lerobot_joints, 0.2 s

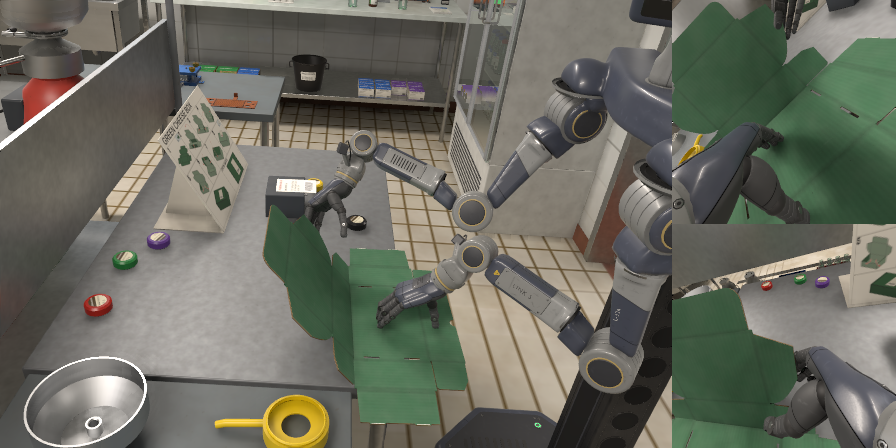R joints -10 43 36 68 17 -90 12, 605 -136 123, -16 74 -65, 93 -11 -35, 68, tips 15 5 125, 21 88 125, 4 88 125, -13 88 122, -28 90 109. L joints 5 2 -41 104 -17 -73 30, 409 25 18, -1 0 -100, -99 12 1, 96, tips 15 12 123, 21 -105 125, 4 -105 125, -13 -107 122, -28 -104 102. Torso joints 610. Base. Camera 588 966 840, 0 -85 -53, -100 -3 6
{"right_j1.pos": -10.4, "right_j2.pos": 42.8, "right_j3.pos": 35.7, "right_j4.pos": 68.2, "right_j5.pos": 16.7, "right_j6.pos": -89.7, "right_j7.pos": 11.5, "right_grip.pos": 71, "right_thumb_x.pos": 15.0, "right_thumb_y.pos": 5.1, "right_thumb_z.pos": 124.6, "right_index_x.pos": 21.0, "right_index_y.pos": 88.1, "right_index_z.pos": 125.5, "right_middle_x.pos": 4.0, "right_middle_y.pos": 88.1, "right_middle_z.pos": 125.4, "right_ring_x.pos": -12.6, "right_ring_y.pos": 88.0, "right_ring_z.pos": 121.5, "right_little_x.pos": -27.6, "right_little_y.pos": 90.1, "right_little_z.pos": 108.7, "left_j1.pos": 4.5, "left_j2.pos": 1.5, "left_j3.pos": -40.8, "left_j4.pos": 103.8, "left_j5.pos": -16.8, "left_j6.pos": -73.2, "left_j7.pos": 30.1, "left_grip.pos": 100, "left_thumb_x.pos": 15.2, "left_thumb_y.pos": 11.9, "left_thumb_z.pos": 122.8, "left_index_x.pos": 20.5, "left_index_y.pos": -104.5, "left_index_z.pos": 124.6, "left_middle_x.pos": 4.1, "left_middle_y.pos": -105.5, "left_middle_z.pos": 125.5, "left_ring_x.pos": -12.5, "left_ring_y.pos": -106.9, "left_ring_z.pos": 121.5, "left_little_x.pos": -28.1, "left_little_y.pos": -104.4, "left_little_z.pos": 102.2, "t1.pos": 609.9, "forward.pos": 0.0, "left.pos": 0.0, "turn_left.pos": 0.0}

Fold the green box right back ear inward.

{"right_j1.pos": -5.5, "right_j2.pos": 43.9, "right_j3.pos": 35.8, "right_j4.pos": 63.4, "right_j5.pos": 16.0, "right_j6.pos": -90.9, "right_j7.pos": 9.1, "right_grip.pos": 71, "right_thumb_x.pos": 15.2, "right_thumb_y.pos": 5.4, "right_thumb_z.pos": 124.3, "right_index_x.pos": 20.9, "right_index_y.pos": 87.8, "right_index_z.pos": 125.4, "right_middle_x.pos": 3.8, "right_middle_y.pos": 88.1, "right_middle_z.pos": 125.4, "right_ring_x.pos": -12.5, "right_ring_y.pos": 88.8, "right_ring_z.pos": 121.5, "right_little_x.pos": -27.8, "right_little_y.pos": 90.2, "right_little_z.pos": 108.8, "left_j1.pos": 4.7, "left_j2.pos": 2.2, "left_j3.pos": -40.6, "left_j4.pos": 102.4, "left_j5.pos": -15.1, "left_j6.pos": -74.2, "left_j7.pos": 30.0, "left_grip.pos": 100, "left_thumb_x.pos": 15.0, "left_thumb_y.pos": 11.9, "left_thumb_z.pos": 122.8, "left_index_x.pos": 20.6, "left_index_y.pos": -106.3, "left_index_z.pos": 124.3, "left_middle_x.pos": 4.1, "left_middle_y.pos": -104.4, "left_middle_z.pos": 126.5, "left_ring_x.pos": -12.6, "left_ring_y.pos": -106.9, "left_ring_z.pos": 121.5, "left_little_x.pos": -28.2, "left_little_y.pos": -104.4, "left_little_z.pos": 102.2, "t1.pos": 609.4, "forward.pos": 0.0, "left.pos": 0.0, "turn_left.pos": 0.0}
